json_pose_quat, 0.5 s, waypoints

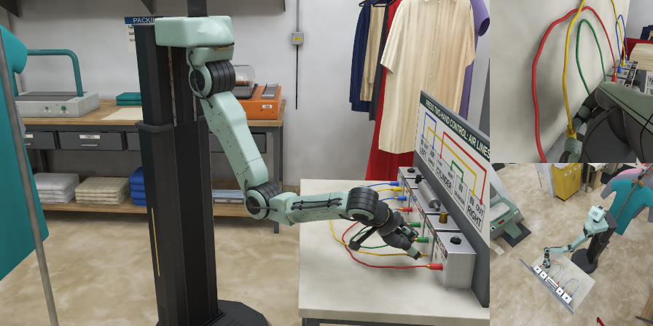R 714 140 45, 74 31 -60, -55 79 -27, 2, tips 22 40 128, 24 70 131, 8 54 76, -13 51 67. Base. Camera 1097 -962 707, -64 69 -34, 74 67 -2
{"arm": {"position": [0.714, 0.140, 0.045], "rotation": [0.447, -0.325, 0.833, 0.013], "gripper": 0.002, "thumb": [0.022, 0.040, 0.128], "index": [0.024, 0.070, 0.131], "middle": [0.008, 0.054, 0.076], "ring": [-0.013, 0.051, 0.067]}, "base": [0.000, 0.000, 0.000]}

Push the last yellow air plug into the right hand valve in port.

{"arm": {"position": [0.721, 0.148, 0.042], "rotation": [0.443, -0.334, 0.832, 0.018], "gripper": 0.000, "thumb": [0.023, 0.044, 0.126], "index": [0.025, 0.065, 0.128], "middle": [0.008, 0.054, 0.075], "ring": [-0.013, 0.051, 0.068]}}
